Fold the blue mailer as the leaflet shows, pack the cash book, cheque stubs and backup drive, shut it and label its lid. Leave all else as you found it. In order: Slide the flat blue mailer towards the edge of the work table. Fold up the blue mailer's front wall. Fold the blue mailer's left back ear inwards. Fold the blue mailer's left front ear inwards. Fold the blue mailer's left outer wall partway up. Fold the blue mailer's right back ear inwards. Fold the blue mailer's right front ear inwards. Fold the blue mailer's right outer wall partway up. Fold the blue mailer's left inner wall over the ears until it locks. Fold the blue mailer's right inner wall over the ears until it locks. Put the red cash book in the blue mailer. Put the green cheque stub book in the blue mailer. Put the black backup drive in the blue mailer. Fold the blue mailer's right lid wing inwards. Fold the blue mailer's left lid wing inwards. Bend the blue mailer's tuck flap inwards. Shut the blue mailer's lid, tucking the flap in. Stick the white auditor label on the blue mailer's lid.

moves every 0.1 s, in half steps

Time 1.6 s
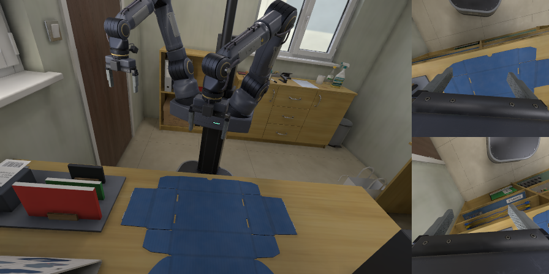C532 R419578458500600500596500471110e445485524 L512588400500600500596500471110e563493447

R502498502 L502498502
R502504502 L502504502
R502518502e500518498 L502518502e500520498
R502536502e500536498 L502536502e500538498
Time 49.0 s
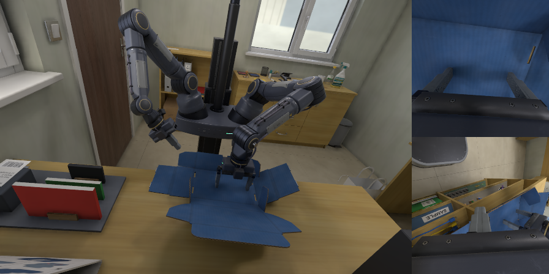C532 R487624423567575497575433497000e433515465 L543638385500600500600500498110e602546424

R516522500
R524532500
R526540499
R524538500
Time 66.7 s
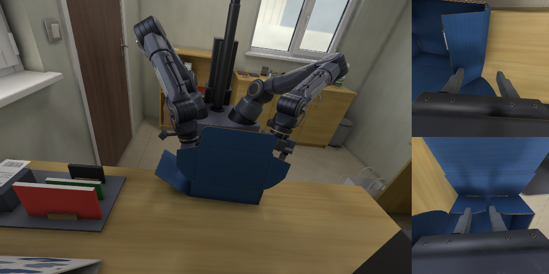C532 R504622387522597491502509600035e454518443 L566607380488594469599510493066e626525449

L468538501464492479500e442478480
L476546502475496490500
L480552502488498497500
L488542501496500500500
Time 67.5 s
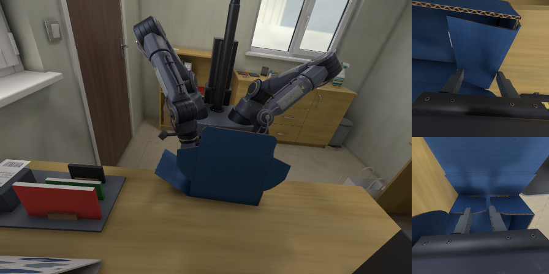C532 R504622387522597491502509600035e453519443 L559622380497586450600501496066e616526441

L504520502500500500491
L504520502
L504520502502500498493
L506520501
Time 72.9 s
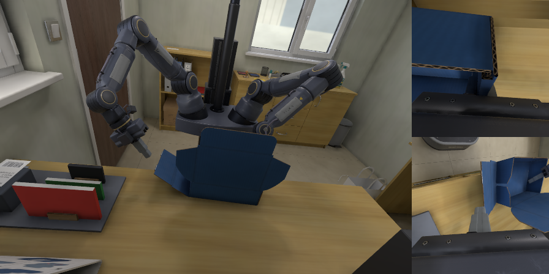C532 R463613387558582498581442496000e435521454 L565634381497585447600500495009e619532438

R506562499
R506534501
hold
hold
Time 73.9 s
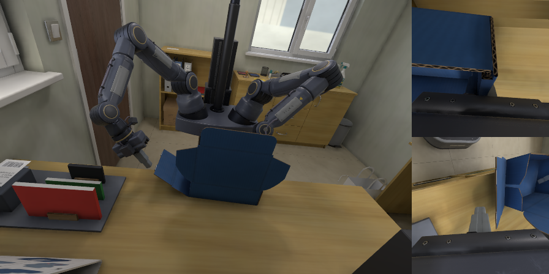C532 R464621387557582498582442496000e434525450 L565634381497585447600500495009e619532438

hold
hold
R506508501500502500500
R514514503500504500500
R530506501498504502500
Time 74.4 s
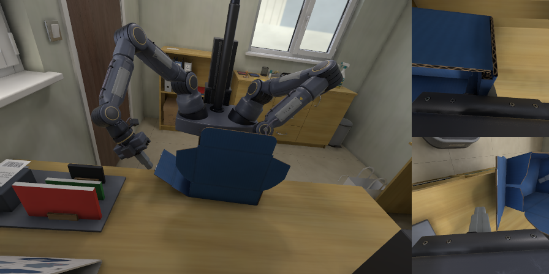C532 R465623387557582497582442495000e434526450 L565634381497585447600500495009e619532438

R542492500498502504500
R540472500501500506500
R534458499501500510500
R536454500501500512500
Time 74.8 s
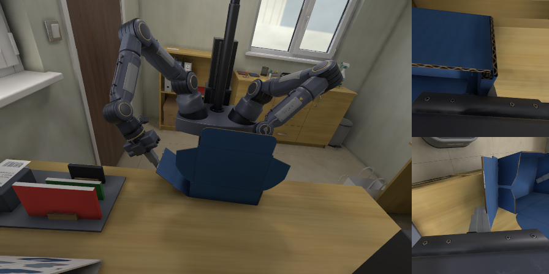C532 R473618386553584496584446495000e439521451 L565634381497585447600500495009e619532438

R538456500501500514510
R540462500499500514500
R544466498497500514518
R548468497493500515500
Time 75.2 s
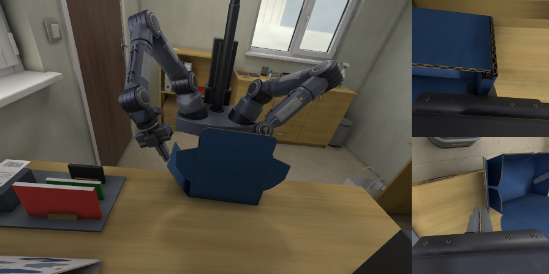C532 R482610386544590496589456495010e447513453 L565634381498585447600500496009e619532438

R550472497489500515524
R552478497487500515500
R554484495486502518524
R552492493482502522500
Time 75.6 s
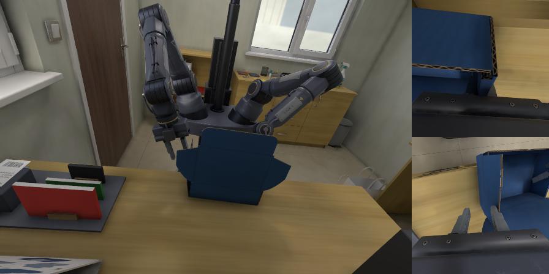C532 R493605384533594488594467497048e456508455 L565634381497585447600500496009e619532438

R550498493477504528518
R544508494471508533500
R540516496467510535500
R534528497465510532500
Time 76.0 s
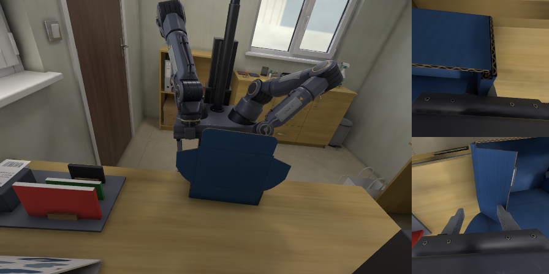C532 R503607383509594468599489497066e472502457 L565634381498585447600500496009e619533438

R530540497466508525500
R522548498475504515500
R518550500486502505500
R508540501494502501500
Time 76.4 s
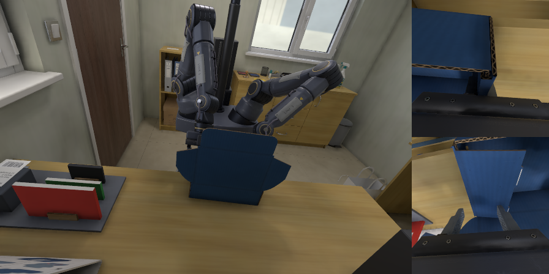C532 R508616382497587451600500494066e498503457 L565634381498585447600500496009e619532437

R504528502
R500522502
R500522502500500502495
R498520502
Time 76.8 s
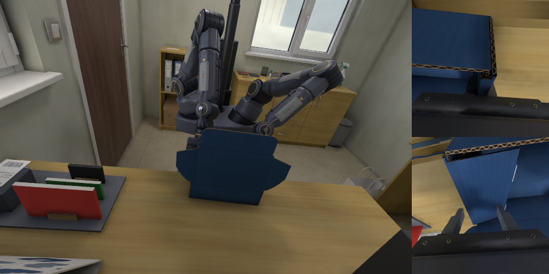C532 R509622382497586450600500494066e505506455 L565634381498585447600500496009e619532438

R496518502500500500490
R496520502
R494520503500500500487
R494520503
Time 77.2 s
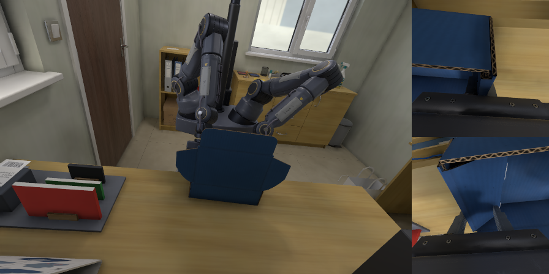C532 R509626382497586450600500494051e508509454 L565634381498585447600500496009e619532438

R492522503502500500490
R490520501
R492518501500500500480
R484514502
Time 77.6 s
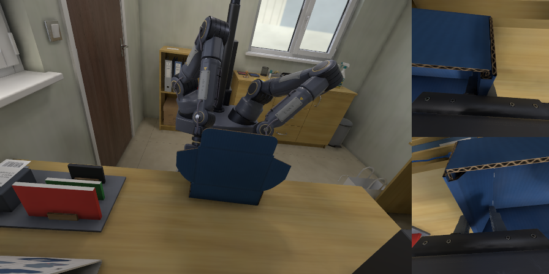C532 R506630382497587450600500494028e510511451 L565634381498585447600500496009e619532438

R488510503500500500490
R484510504500500502490
R480510504500502504490
R480512504503502506490
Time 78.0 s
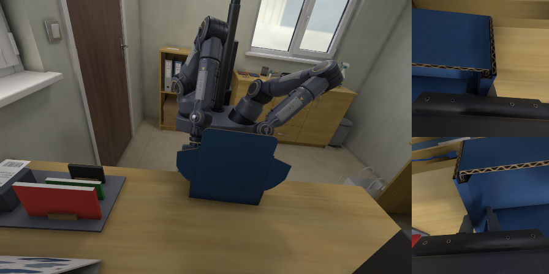C532 R505630382500586449600497495022e508511450 L565634381497585447600500496009e619532438

R482512504503502506490
R484512504503502508490
hold
hold
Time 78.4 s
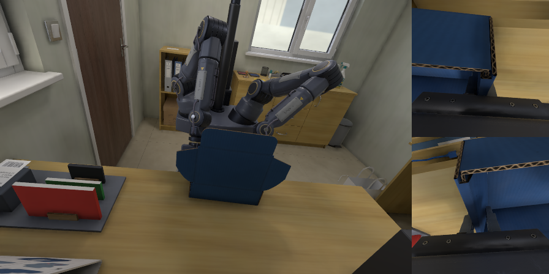C532 R505630382500586449600497495021e508511450 L565634381497585447600500496009e619533437

R484512504503502508510
hold
R486512503
R494510501501502506500
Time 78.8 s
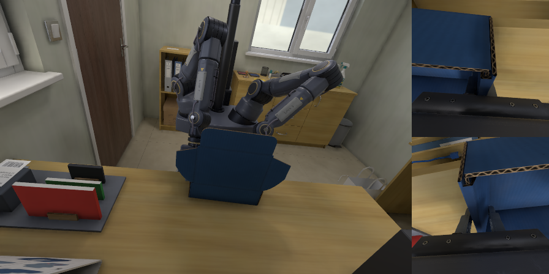C532 R504631382499586450600498495031e508512450 L565634381497585447600500495009e618532438

R500508500
R500506500500502504492
R500504500500500502469
R498502502
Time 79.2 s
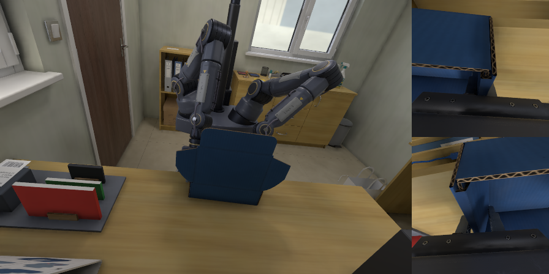C532 R505632382497586450600500494031e511513450 L565634381497585447600500495009e618532438

R494500503
R488500503500502502500
R492502503
R498504500
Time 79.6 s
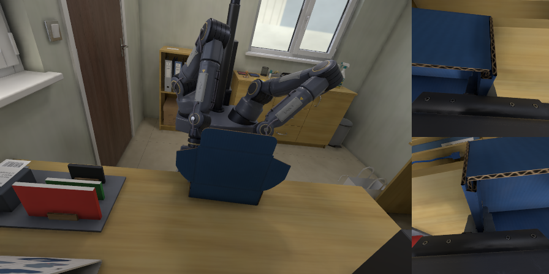C532 R504632382498586450600500494009e510513450 L565634381497585447600500495009e619532438

R496504500
hold
hold
R498508504496502500508
R499510506490502501500
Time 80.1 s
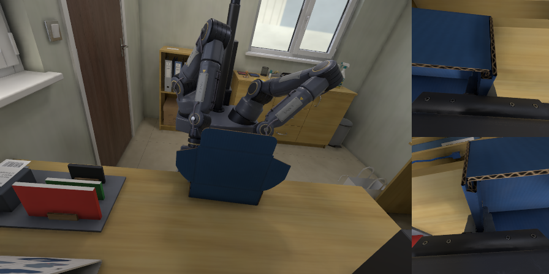C532 R504632382497586449600500495009e511513450 L565634381497585447600500495009e619532438

R499516506
R498520504494502501508
R498522502
R498522502
